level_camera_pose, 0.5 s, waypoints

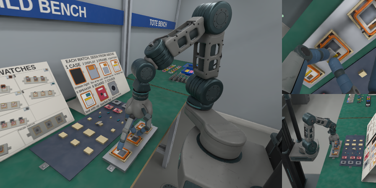R 18 399 485, 0 100 1, -87 -1 49, 4, tips 0 -11 158, 114 0 146, 0 12 158, -114 0 146. Base. Camera 1253, 4 42 90, 100 -9 0
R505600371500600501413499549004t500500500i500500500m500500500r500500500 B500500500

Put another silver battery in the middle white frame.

R504600370500600500413500549000t500503499m500496498
